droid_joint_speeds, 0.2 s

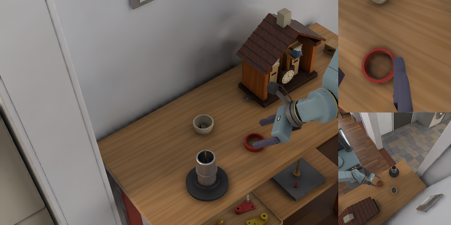R joints 13 53 48 133 30 -54 146, 519 244 56, 64 47 -61, 59 -81 0, 72. Torso joints 474. Camera -135 897 1080, 60 -34 -72, -56 -82 -9

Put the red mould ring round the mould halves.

[0.04, 0.02, -0.01, 0.00, -0.05, 0.03, -0.02, 0.00, 0.000]
